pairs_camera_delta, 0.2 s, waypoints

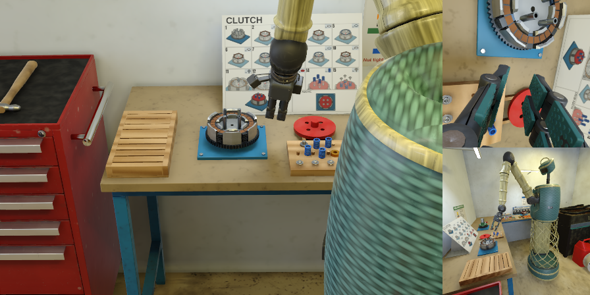R 144 -103 1570, -3 50 87, 19 -85 50, 29. Base. Camera 895, -3 -85 -53

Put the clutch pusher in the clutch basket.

position x=+47 y=+3 z=+16 rotation rx=-16.5 ry=+3.9 rz=+1.6 | base forward=+0 left=+0 turn_left=+0.0
